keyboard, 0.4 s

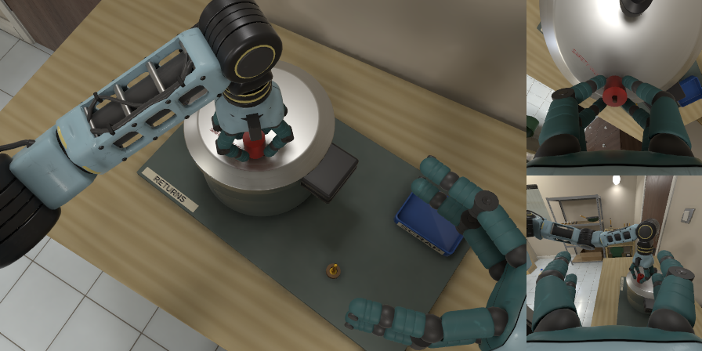R 92 371 98, -86 7 51, 51 4 86, 112, tips 19 -66 131, 19 66 131, -19 66 131, -19 -66 131. L -41 595 313, 0 100 0, 98 0 19, 20, tips 18 18 131, 19 -18 131, -19 -18 131, -19 18 131. Base. Camera 807, -4 92 40, 100 5 0

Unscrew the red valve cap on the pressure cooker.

L> x8 thumb 0 -1 0 index 0 4 0 middle 0 7 0 ring 0 -8 0
